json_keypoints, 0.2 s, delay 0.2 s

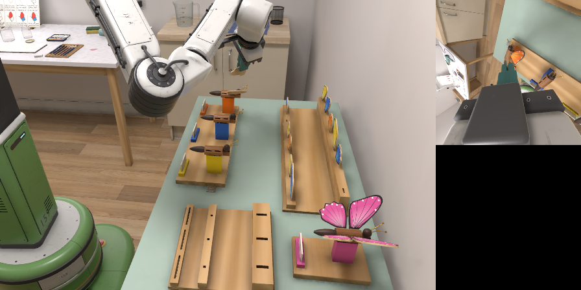R 680 136 220, -10 57 -82, 41 -73 -55, 2. Base. Camera 630 -910 638, -2 83 -56, 100 2 -2
{"arm": {"points": [691.6, 68.2, 318.5, 675.5, 144.1, 226.2, 684.3, 128.3, 214.3]}, "base": [0.0, 0.0, 0.000]}

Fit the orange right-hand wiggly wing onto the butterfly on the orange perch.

{"arm": {"points": [644.8, 53.5, 281.3, 641.3, 142.4, 200.1, 644.5, 128.0, 186.6]}}
